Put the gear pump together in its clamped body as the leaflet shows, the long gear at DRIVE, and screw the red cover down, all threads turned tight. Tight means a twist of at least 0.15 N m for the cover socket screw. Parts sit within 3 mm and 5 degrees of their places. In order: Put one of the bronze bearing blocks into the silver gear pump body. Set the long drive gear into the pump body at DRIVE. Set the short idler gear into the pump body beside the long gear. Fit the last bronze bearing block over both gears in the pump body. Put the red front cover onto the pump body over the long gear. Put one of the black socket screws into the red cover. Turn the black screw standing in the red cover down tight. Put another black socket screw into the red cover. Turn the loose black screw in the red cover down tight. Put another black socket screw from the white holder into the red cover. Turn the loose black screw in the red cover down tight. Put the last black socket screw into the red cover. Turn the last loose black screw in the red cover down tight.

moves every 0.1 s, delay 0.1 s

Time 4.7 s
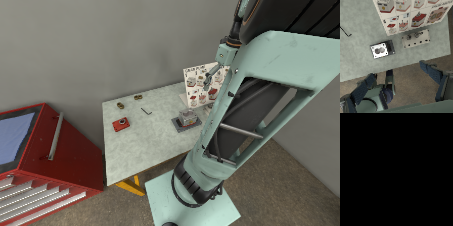C550 R558585363500600500592501540138e529501281

hold
B502503500
B508510500
B514517501
B516519501
B513516501
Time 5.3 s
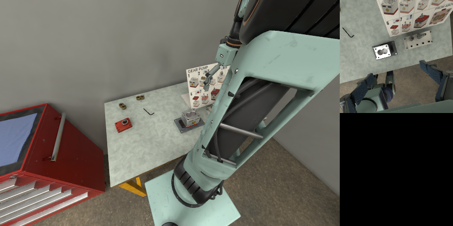C550 R558585363499600500592501540138e531501281

hold
hold
hold
hold
hold
